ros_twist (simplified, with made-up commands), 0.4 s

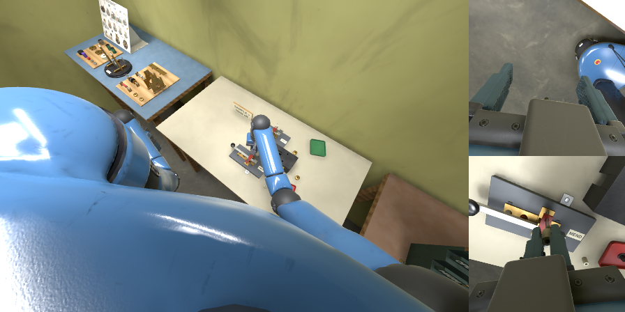R 493 73 111, 0 0 -100, 28 -96 0, 14. L 300 597 123, 0 0 -100, 0 -100 0, 94. Base. Camera 87 24 855, 40 16 -90, 38 -93 0

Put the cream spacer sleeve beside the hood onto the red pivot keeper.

right_twist: {linear: {x: -0.001, y: 0.001, z: -0.043}, angular: {x: 0.00, y: 0.00, z: 0.00}}
right_gripper: {position: 0.000}
left_twist: {linear: {x: 0.000, y: 0.000, z: 0.000}, angular: {x: 0.00, y: 0.00, z: 0.00}}
left_gripper: {position: 0.094}
cmd_vel: {linear: {x: 0.000, y: 0.000}, angular: {z: 0.000}}
